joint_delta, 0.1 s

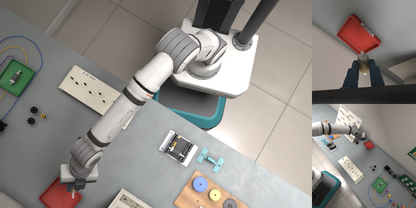R joints 29 26 85 7 33 122, 679 -328 131, 54 -22 -81, -27 86 -42, 19. Torso joints 318. Camera 553 -81 1169, -20 -5 -98, -25 97 0

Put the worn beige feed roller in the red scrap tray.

R512579389484550559481
